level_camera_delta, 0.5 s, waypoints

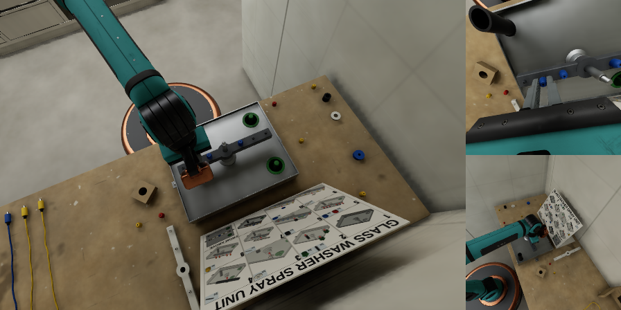R -140 577 209, 0 100 0, 92 0 40, 15. Camera 712, -5 93 36, 100 6 0

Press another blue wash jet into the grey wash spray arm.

R500524500500500500485
